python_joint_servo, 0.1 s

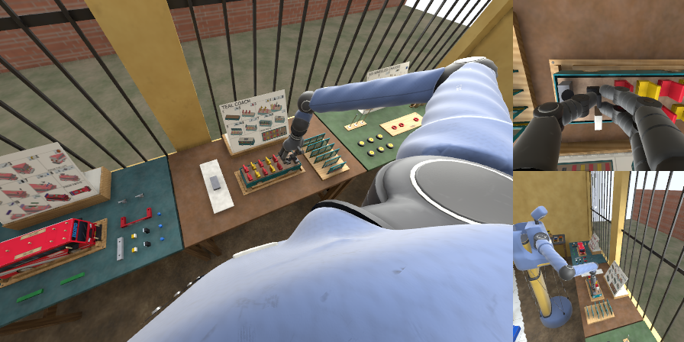R joints 74 72 -102 113 -64 -13 45, 567 -478 127, 2 7 -100, 13 99 7, 1, tips 0 -12 176, 15 11 178, -15 12 177. Torso joints 916. Base. Head -27 57. Camera 118 -42 919, 49 -25 -84, -46 -89 0
arm.servo_j([1.293, 1.262, -1.775, 1.975, -1.108, -0.222, 0.789])
arm.gripper.move(0.001)
arm.move_thumb(0.000, -0.012, 0.176)
arm.move_index(0.015, 0.011, 0.178)
arm.move_middle(-0.015, 0.012, 0.177)
torso.move(0.916)
base.move(0.000, 0.000, 0.000)
head.move(-0.478, 0.987)

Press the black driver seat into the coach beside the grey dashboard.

arm.servo_j([1.286, 1.260, -1.774, 1.971, -1.101, -0.225, 0.802])
arm.gripper.move(0.000)
arm.move_thumb(0.000, 0.002, 0.169)
arm.move_index(0.015, 0.001, 0.173)
arm.move_middle(-0.015, 0.002, 0.173)
